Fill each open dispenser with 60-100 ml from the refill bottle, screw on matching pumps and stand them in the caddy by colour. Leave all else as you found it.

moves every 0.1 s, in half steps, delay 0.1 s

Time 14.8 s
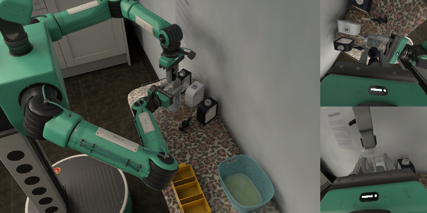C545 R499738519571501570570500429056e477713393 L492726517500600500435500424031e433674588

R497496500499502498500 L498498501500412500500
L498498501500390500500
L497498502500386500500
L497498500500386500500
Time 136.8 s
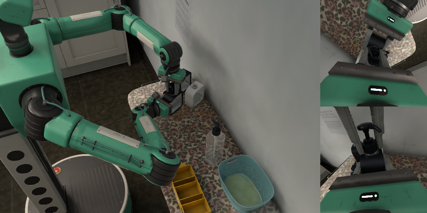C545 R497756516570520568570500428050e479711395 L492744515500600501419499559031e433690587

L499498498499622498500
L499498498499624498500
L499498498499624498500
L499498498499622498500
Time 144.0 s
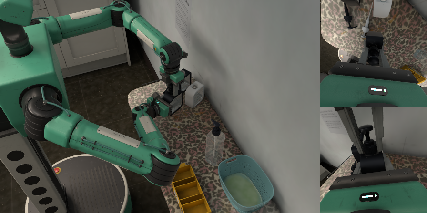C545 R497756516570521568570500428050e479711395 L492745515500600501556501417031e434685587

L496498498499608498500
L496500498497582500500
L497500500497554500500
L499498498497540500500
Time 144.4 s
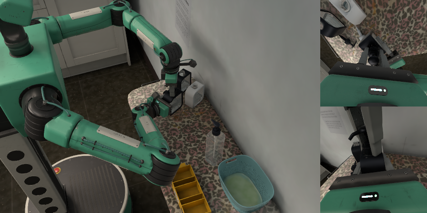C545 R497756516570521568570500428050e479711395 L492745515500600501486501401031e434684587

L499498498499538498500
L496498498499538498500
L496498498497536500500
L497498500498528501500
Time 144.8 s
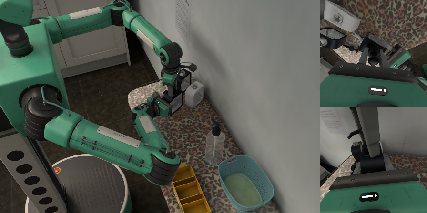C545 R497756516571521568569500428050e479711395 L492745515500600501459501409031e434684587

L497498500498520501500
R497498500500498500500 L497498500500498500500
L497498500
hold
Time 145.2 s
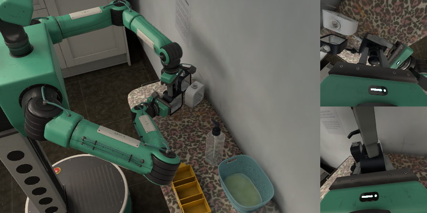C545 R497756516571521567569500427050e479711395 L492745515500600501451501413031e434684587

R498498501
hold
hold
hold
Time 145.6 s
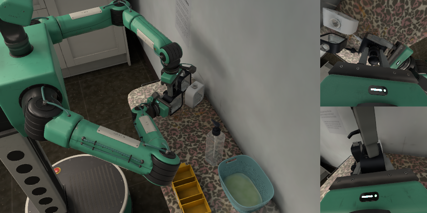C545 R497756516571521568569500428050e479711395 L492745515500600501452501412031e434684587

hold
hold
hold
hold
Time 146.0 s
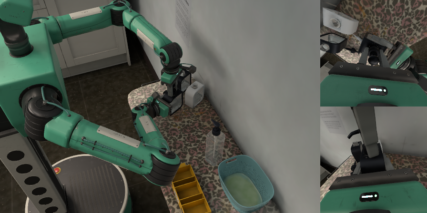C545 R497756516571521568569500428050e479711395 L492745515500600501452501412031e434684587

hold
hold
hold
hold
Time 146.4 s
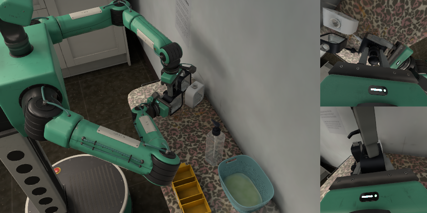C545 R497756516571521568569500428050e479711395 L492745515500600501452501412031e434684587

hold
hold
hold
hold
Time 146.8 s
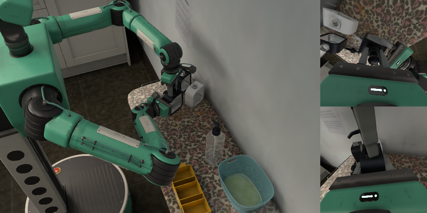C545 R497756516571521568569500428050e479711395 L492745515500600501452501412031e434684587

hold
hold
hold
hold
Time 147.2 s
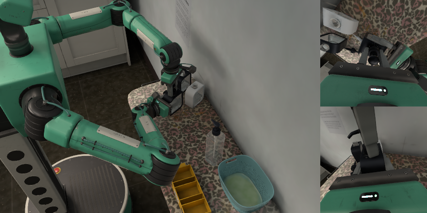C545 R497756516571521568569500428050e479711395 L492745515500600501452501412031e434684587

hold
hold
L498498501500498500531
hold
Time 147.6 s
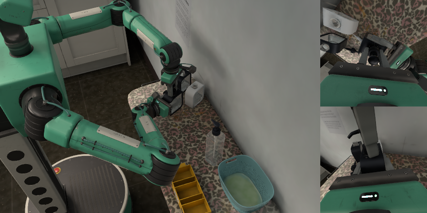C545 R497756516571521568569500428050e479711395 L492745515500600501452501412031e434684587

hold
hold
L497492500
L497476500
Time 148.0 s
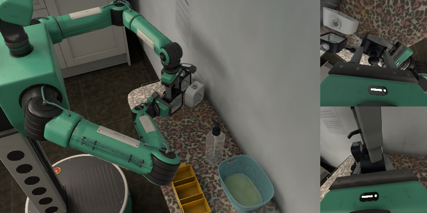C545 R497756516571521567569500427050e479711396 L492745515500600501452501412062e434684587

L496454501
L497430502
L497422502500492497496
L495436504502474493500
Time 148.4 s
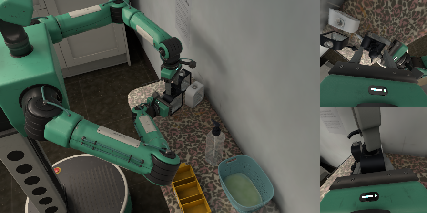C545 R497756516571521567569500427050e479711396 L492734515500600501453501412060e434677588

R498498494 L494462505504450489500
R498496481500502500500 L493482508504422485500
R498496461500506500500 L492494509502404479500
R498494431500510500500 L490498510499398476500
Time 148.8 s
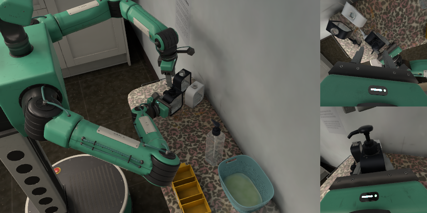C545 R497756514571521567568500427050e479711394 L491728516507600504486505401058e433674589

R499494408500514500500 L490498510495396474500
R500492397502514499500e470484420 L490500510491394472500
R501494394502514499500e466480421 L490504510489396468500
R502492393500516500500e460478417 L491514512485398466500
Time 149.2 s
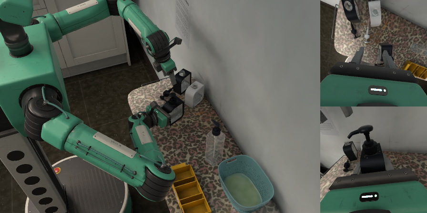C545 R497755497577521561562500422050e474709380 L489728518520597512557498418058e431673591

R500494393500516500500e454478419 L490524510481400464500
R500494393500516500500e450476420 L490534510477400462500
R501494394499516498500e448474424 L490542510473402460500
R501494394500516500500e443472428 L491552512470402460500
